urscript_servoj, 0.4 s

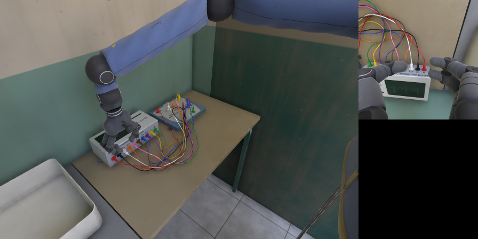R joints 94 1 -115 71 -71 7 78, 865 99 188, 6 -9 -99, 12 99 -8, 45, tips 0 -34 159, 15 33 160, -15 33 160. Torso joints 926. Base. Camera 309 452 778, 48 -64 -60, -81 -59 -2
servoj([1.6475, 0.0214, -2.0106, 1.2415, -1.2402, 0.1182, 1.3531])
rq_move(180)
set_thumb([0.000, -0.034, 0.159])
set_index([0.015, 0.033, 0.160])
set_middle([-0.015, 0.033, 0.160])
set_torso([0.926])
set_base([0.000, 0.000, 0.0000])

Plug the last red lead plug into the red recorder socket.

servoj([1.6911, 0.0497, -2.0253, 1.3450, -1.2324, 0.1505, 1.4180])
set_torso([0.929])
set_base([0.000, 0.000, -0.0007])
